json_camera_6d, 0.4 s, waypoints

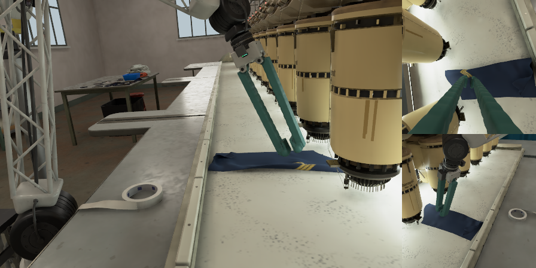R 257 33 828, 44 89 9, -78 33 53, 12. Camera 352, -8 -95 -30
{"arm": {"position": [0.257, 0.033, 0.828], "rotation": [-0.444, 0.306, -0.842, -0.780, 0.330, 0.531], "gripper": 0.012}}

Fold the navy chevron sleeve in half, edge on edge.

{"arm": {"position": [0.242, 0.057, 0.815], "rotation": [-0.447, 0.300, -0.843, -0.781, 0.329, 0.531], "gripper": 0.012}}
